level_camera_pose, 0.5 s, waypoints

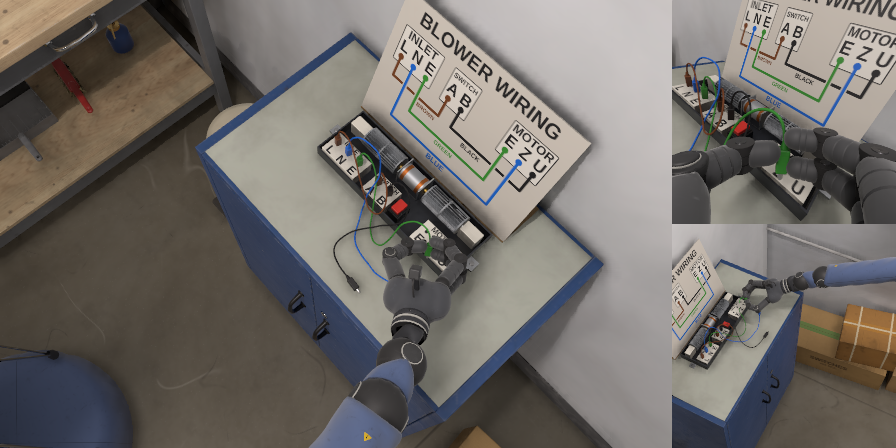R 171 1070 371, 27 41 87, 96 -15 -23, 4, tips 0 -15 158, 15 9 160, -15 13 160. Base. Camera 1184, 0 93 36, 100 0 0
R543767343527541587596485477004t500500500i500500500m500500500 B500500500

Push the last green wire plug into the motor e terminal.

R544772353552503585585495448000t500509495i500492496m500492496
